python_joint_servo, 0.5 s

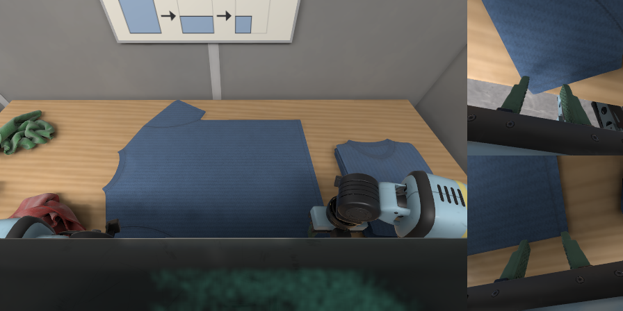R joints 58 57 -84 126 55 -80 72, 288 -237 843, 0 1 -100, -1 -100 -1, 50. L joints 59 62 -102 141 41 -78 86, 180 237 839, 0 0 -100, -1 -100 0, 50. Torso joints 513. Base. Head 0 52. Camera 93 0 1431, 62 0 -79, 0 -100 0
right.servo_j([1.004, 0.987, -1.468, 2.193, 0.959, -1.395, 1.248])
right.gripper.move(0.050)
left.servo_j([1.032, 1.079, -1.780, 2.463, 0.715, -1.355, 1.503])
left.gripper.move(0.050)
torso.move(0.513)
base.move(0.000, 0.000, 0.000)
head.move(-0.001, 0.908)

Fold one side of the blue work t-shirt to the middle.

right.servo_j([0.964, 0.966, -1.485, 2.132, 0.914, -1.347, 1.230])
left.servo_j([0.988, 1.075, -1.796, 2.393, 0.667, -1.293, 1.479])
